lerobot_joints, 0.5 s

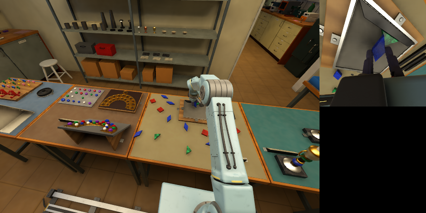R joints -8 58 0 68 -27 56 -44, 729 64 57, 13 -15 -98, 69 -69 20, 27. Torso joints 533. Base. Camera 20 198 703, 70 12 -71, 17 -99 0
{"j1.pos": -8.4, "j2.pos": 58.2, "j3.pos": -0.5, "j4.pos": 67.8, "j5.pos": -27.0, "j6.pos": 56.1, "j7.pos": -44.2, "grip.pos": 37, "t1.pos": 532.6, "forward.pos": 0.0, "left.pos": 0.0, "turn_left.pos": 0.0}

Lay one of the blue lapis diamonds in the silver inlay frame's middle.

{"j1.pos": -8.3, "j2.pos": 59.5, "j3.pos": -0.5, "j4.pos": 67.8, "j5.pos": -26.7, "j6.pos": 54.0, "j7.pos": -43.2, "grip.pos": 0, "t1.pos": 532.6, "forward.pos": 0.0, "left.pos": -0.2, "turn_left.pos": 0.0}
